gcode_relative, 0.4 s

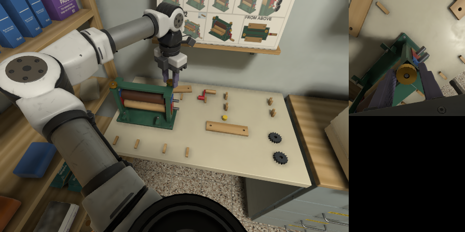R 753 122 195, 0 0 -100, -54 -84 0, 37. Base. Head 10 50. Camera 246 14 605, 64 12 -76, 18 -98 0

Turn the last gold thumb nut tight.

G91 G1 X0.0 Y0.0 Z0.0 A-0.1 B-0.3 C44.8 S37.0
